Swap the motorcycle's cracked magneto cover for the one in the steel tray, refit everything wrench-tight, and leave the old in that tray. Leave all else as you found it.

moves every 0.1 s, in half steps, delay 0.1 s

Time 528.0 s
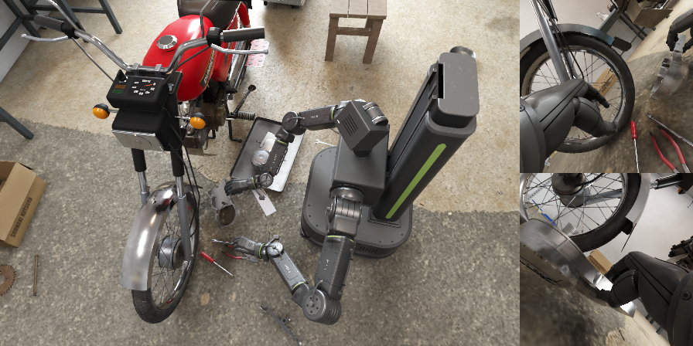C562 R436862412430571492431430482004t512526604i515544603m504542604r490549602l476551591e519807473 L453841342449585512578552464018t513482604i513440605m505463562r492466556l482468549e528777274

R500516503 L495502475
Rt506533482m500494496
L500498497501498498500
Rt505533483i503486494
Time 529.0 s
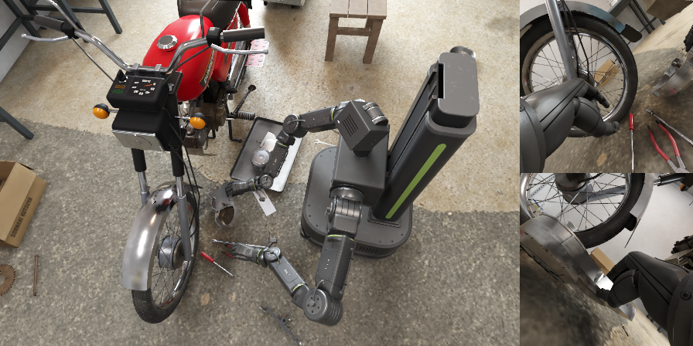C562 R436866412430571492431430482003t513527603i514545604m503540603r490548601l476549590e520810471 L452842337454588515583548473018t513482604i513440605m505463562r492466556l482468549e529773274

R500504500
R500508500t504533483i502485493m501496498l502498500
R502510501
R502510501
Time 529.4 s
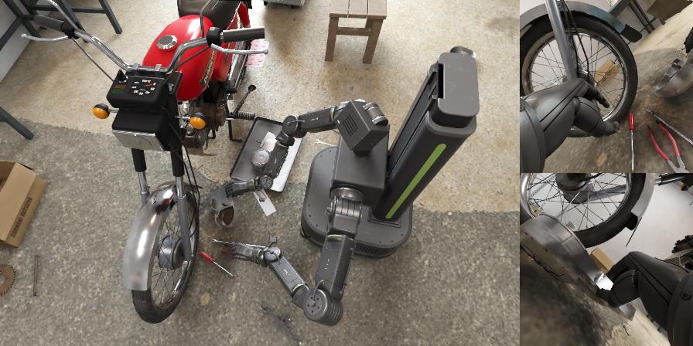C562 R436867412430571492431430482003t513527603i517544604m503540603r490548601l476549590e519809470 L452842338454588515583548473018t513482604i513440605m505463562r492466556l482468549e529773274

R501510498i498488495
R500510500
R501510498
R503510500
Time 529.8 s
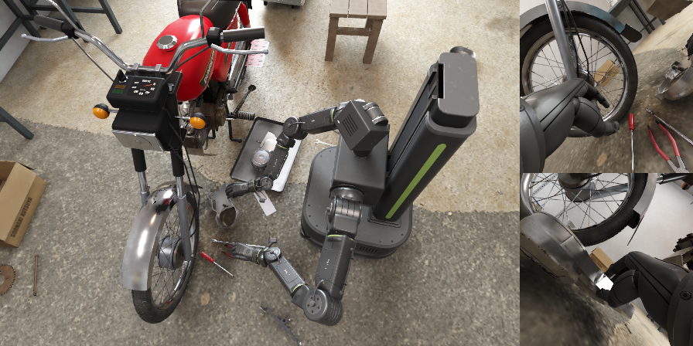C562 R436869412430571492431430482002t513527603i518543604m503540603r490548601l477550591e520811469 L452842338454588515583548473018t513482604i513440605m505463562r492466556l482468549e529773274

R503510500
R503510500
R503510503
R506510502
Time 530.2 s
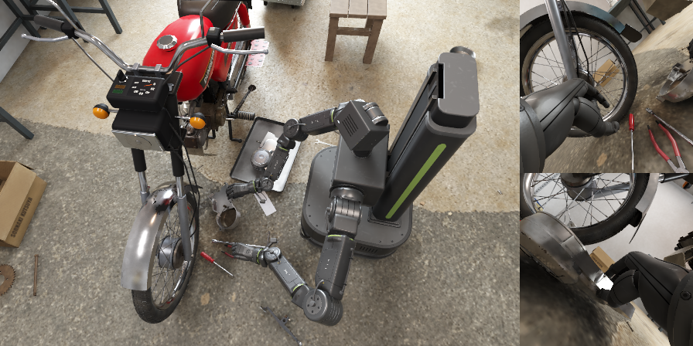C562 R436872412430571492431430482003t513527603i518544604m503540603r490548601l477550591e520812467 L452842338454588515583548473018t513482604i513440605m505463562r492466556l482468549e529773274

R509510502
R509508502
R509508502
R509508502
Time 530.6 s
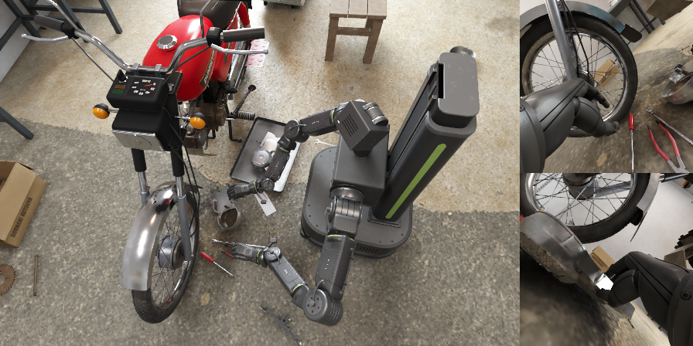C562 R437874412430571492431430482002t513527603i518544604m503540603r490548601l476550591e521813467 L452842338454588515583548473018t513482604i513440605m505463562r492466556l482468549e529773274

R509510502
R507510501
R507510501r500496498l502496499
R507510501
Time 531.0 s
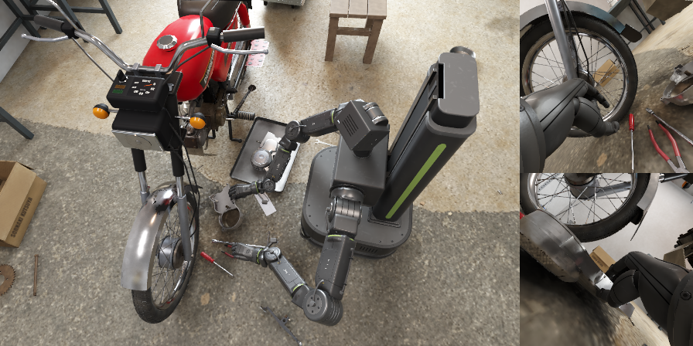C562 R439876413430571492431430482002t513527603i518543604m503541603r490548601l476550591e522815466 L452842338454588515583548473018t513482604i513440605m505463562r492466556l482468549e529773274

R506512502
R506512502
R506512502
R506512502t503532483m501493497l503496499
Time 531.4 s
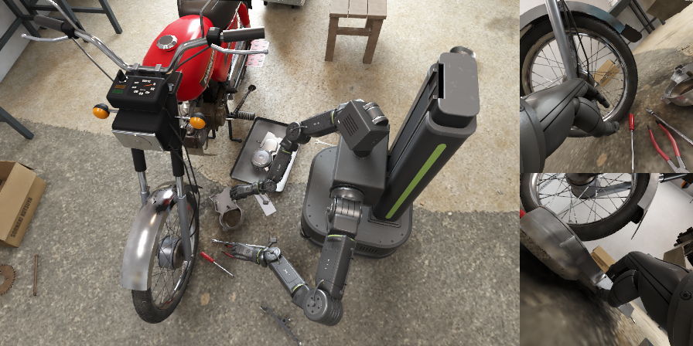C562 R440878413429570492432429483002t513528603i518542604m503542603r489547600l476549591e523816465 L452842338454588515583548473018t513482604i513440605m505463562r492466556l482468549e529773274

R504514501
R504514501
R504514501
R500496500498500499500
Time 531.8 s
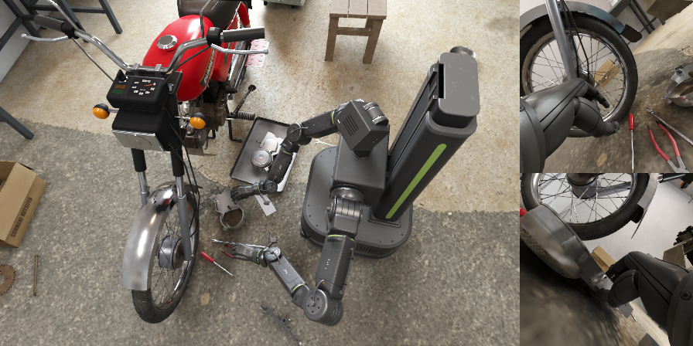C562 R441880413429570491432429483004t513527604i518543604m503542604r489547600l477548591e524817465 L452842338454588515583548473018t513482604i513440605m505463562r492466556l482468549e529773274

R496492499t503533482i499487493m502491495r501498500
hold
Ri500489494
R500498500i501487493m498493497l501499500
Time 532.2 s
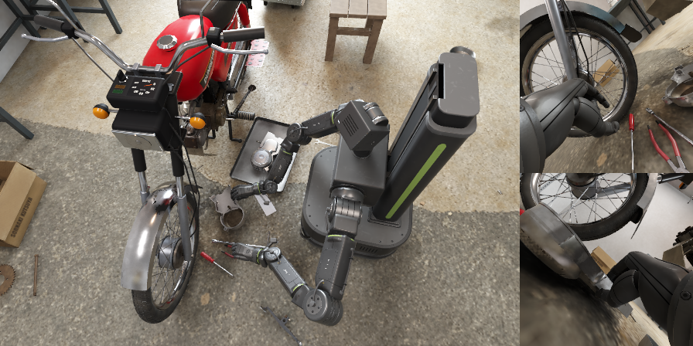C562 R440879413428569491432428483003t514526604i515541603m506543604r490546601l478548591e524817465 L452842338454588515583548473018t513482604i513440605m505463562r492466556l482468549e529773274

hold
R500496500499500502500
hold
R500498500
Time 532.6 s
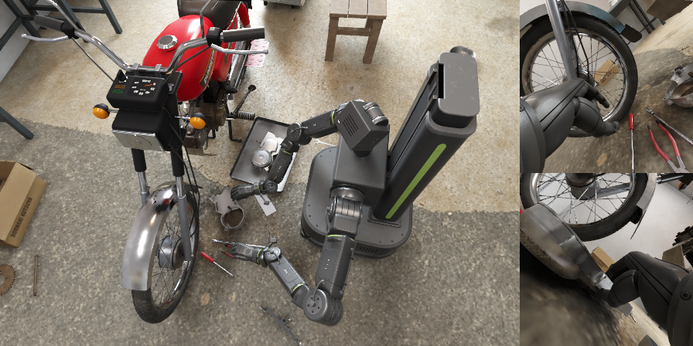C562 R440879413428569491433428483003t513527603i518542603m504543604r490547601l478549591e524817465 L452842337454588515583548473018t513482604i513440605m505463562r492466556l482468549e529773274

hold
hold
R497502500500500497500t501521492i499491496m500496498r500498499
Rt500504499i500498499m500499499r500499500l500499500
Rt500499500i500501500m500501500r500501500l500501500
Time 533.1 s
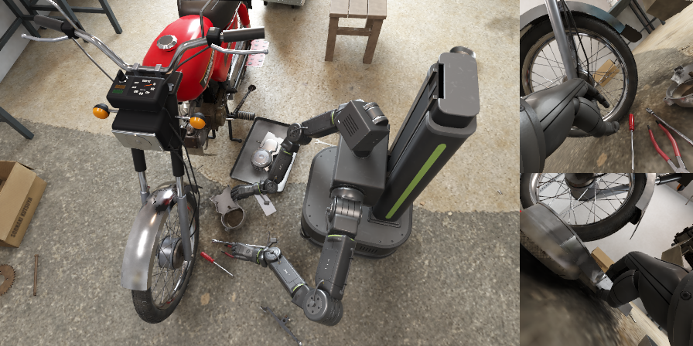C562 R440879413428569491433427483003t513527604i518542603m504542604r490548602l478549591e524817465 L452842338454588515583548473018t513482604i513440605m505463562r492466556l482468549e529773274

Rt500499499i500502500m500502500r500502500l500502500
Rt500499499i500503500m500503500r500503500l500504500
Rt500499499i500503500m500504500r500503500l500504500
Rt500495500i500509501m500511501r500508500l500508500
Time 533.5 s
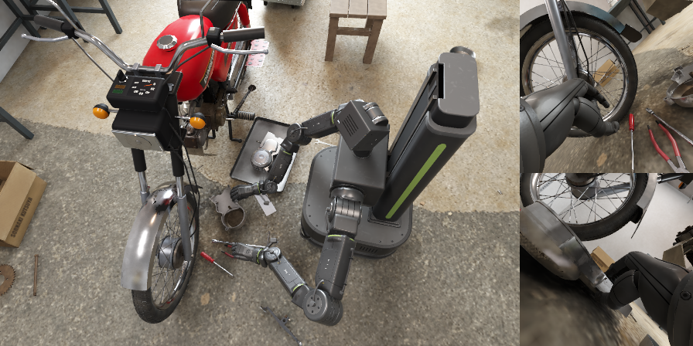C562 R440880413428569491433428483010t513523604i518544603m504544604r490550602l478551591e524817465 L452842338454588515583548473018t513482604i513440605m505463562r492466556l482468549e529773274

Rt500490501i500516502m500517502r500511500l500511501
Rt500486501i500519502m500518502r500512501l500514501
Rt500488500m500513500r500511500
Rt500492499
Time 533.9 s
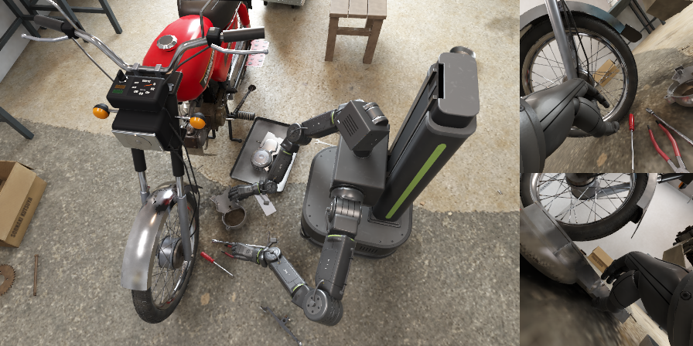C562 R440879413428569491433428483041t513509605i518562605m504562606r490562602l477565592e524817465 L452842338454588515583548473018t513482604i513440605m505463562r492466556l482468549e529773274

hold
Rt499500500i500501500
Rt499504501l499501499
Rt500506501
hold
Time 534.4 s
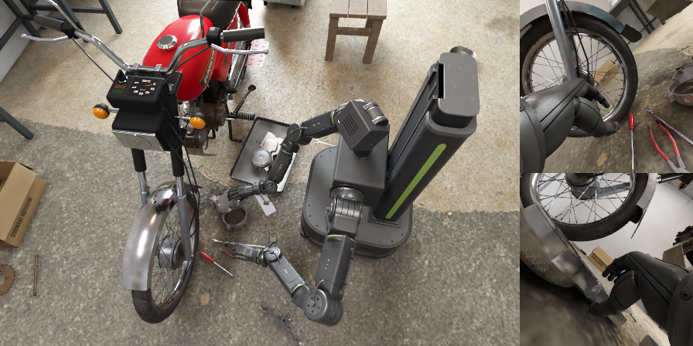C562 R440879413428569491433428483050t513504604i518566605m504567605r490567602l477568592e524817465 L452842338454588515583548473018t513482604i513440605m505463562r492466556l482468549e529773274

Rt501506500
hold
Rt501505500
hold
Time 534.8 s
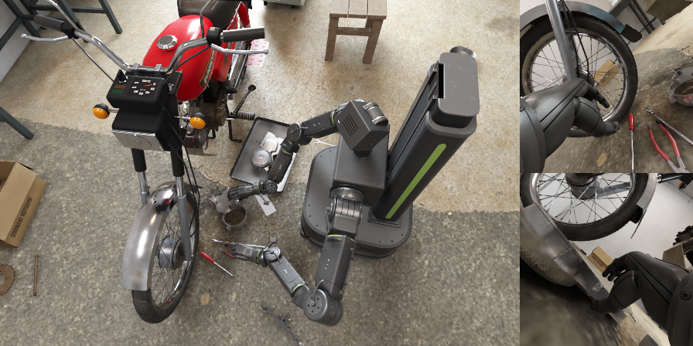C562 R440879413428569491433428483045t512509604i518566605m504567605r490567602l476569591e524817465 L452842338454588515583548473018t513482604i513440605m505463562r492466556l482468549e529773274

R503496500501500498500
R504494498503500497500
R508488499502500494500
R516478500t500502500
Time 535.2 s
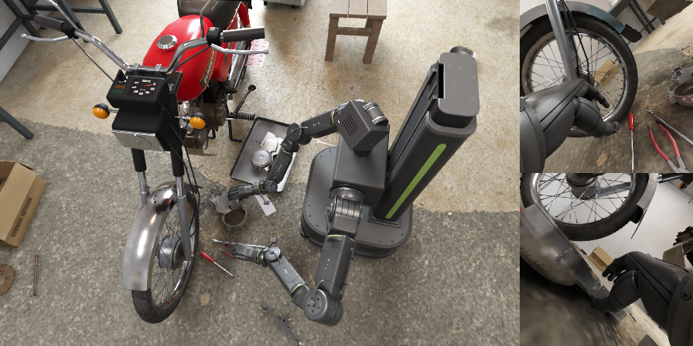C562 R441879413429570491432429483043t513511605i518566605m504567605r490567602l476569591e524817465 L452842338454588515583548473018t513482604i513440605m505463562r492466556l482468549e529773274

R523462501
R529438504t500501500
R531422504e498466562
R527424502e498466554
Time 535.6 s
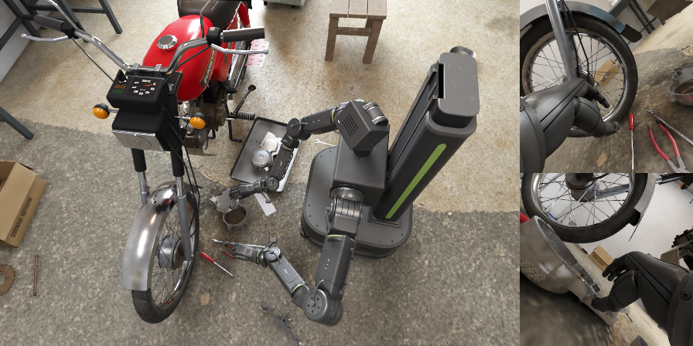C562 R443875413430571492430430482042t513512605i518566605m504567605r490567602l476569591e524815472 L452842338454588515583548473018t513482604i513440605m505463562r492466556l482468549e529773274

R520442502e497474537
R511468502
hold
hold
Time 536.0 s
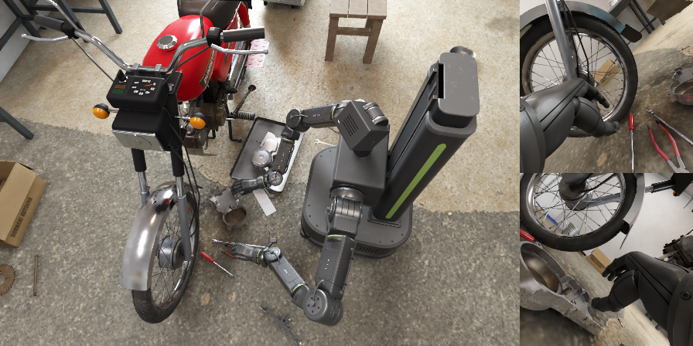C562 R448863414431571492430430482042t513512605i518566605m504567605r490567602l476569591e524810479 L452842338454588515583548473018t513482604i513440605m505463562r492466556l482468549e529773274

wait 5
R500500500
hold
hold
hold
Rt500499500i500501500
Rt500496501i499506501m500493498r499497500
Rt500488501i497514501m500482487r500485493l502490500
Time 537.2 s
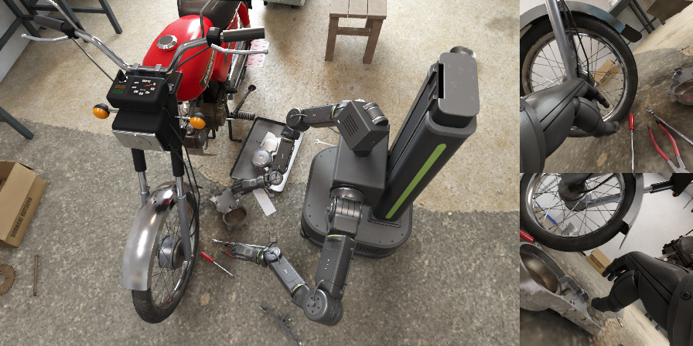C562 R448863414430571492431430482042t513512605i518566605m504567605r490567602l476569591e524810480 L452842338454588515583548473018t513482604i513440605m505463562r492466556l482468549e529773274

Rt500482499i496519499m501473472r501468475l505471490
Rt500482498i496516497m501478463r502471460l506464471
Rm501488475r502483466l504476462
Rr501496481l501492470
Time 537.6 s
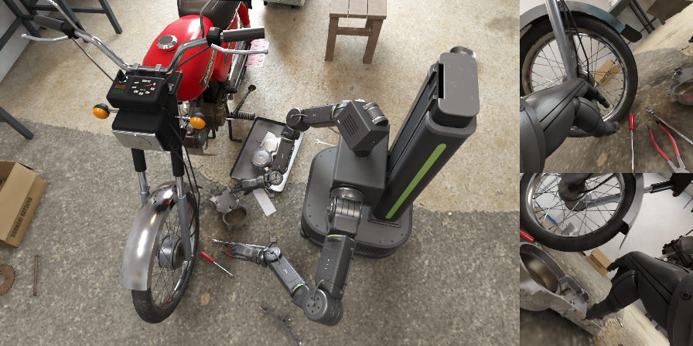C562 R448863414430571492431430482057t513493604i514586605m505538572r491534570l482535573e524810480 L452842338454588515583548473018t513482604i513440605m505463562r492466556l482468549e529773274

Rm500499495l500501488
Rm500500496r500500496l500500496
Rr500501496l500500498
hold
